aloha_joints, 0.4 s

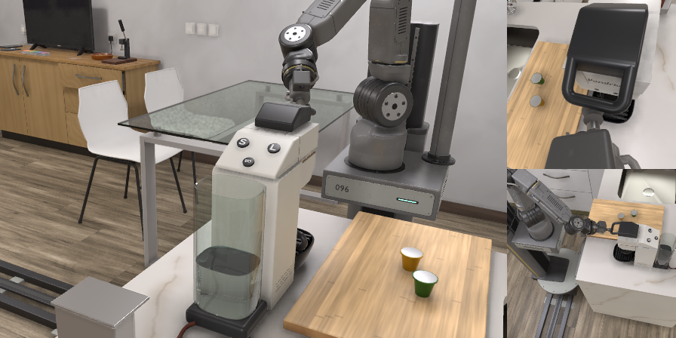R joints 48 -1 24 128 78 38 -106, 514 -64 256, 75 33 -58, 40 -91 0, 40. Torso joints 523. Camera 1377 226 489, -86 -38 -34, -42 91 4
[0.830, -0.016, 0.425, 2.229, 1.366, 0.664, -1.859, 1.00, 0.523]

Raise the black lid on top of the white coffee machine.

[0.822, -0.043, 0.427, 2.134, 1.205, 0.692, -1.649, 1.00, 0.523]
